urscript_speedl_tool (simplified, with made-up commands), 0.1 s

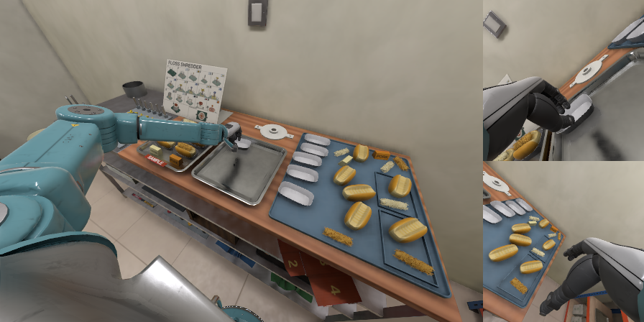R 461 224 97, 0 100 0, 52 0 85, 96, tips 15 -12 123, 21 106 124, 4 106 125. L -23 437 581, 15 93 34, -37 38 -85, 14, tips 15 -32 124, 21 -61 125, 4 -61 125. Base. Head 32 44. Camera 495, 0 69 72, 100 0 0

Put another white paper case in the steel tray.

right: speedl(in_tool([0.000, 0.000, 0.000, 0.00, 0.00, 0.00]), a=5)
right: rq_move(0)
right: set_thumb([0.000, 0.000, 0.000])
right: set_index([0.000, 0.000, 0.000])
right: set_middle([0.000, 0.000, 0.000])
left: speedl(in_tool([0.143, 0.048, -0.144, 0.01, 0.03, 0.07]), a=5)
left: rq_move(216)
left: set_thumb([0.000, 0.000, 0.000])
left: set_index([0.000, 0.000, 0.000])
left: set_middle([0.000, 0.000, 0.000])
set_base([0.000, 0.000, 0.00])
set_head([0.00, 0.00])
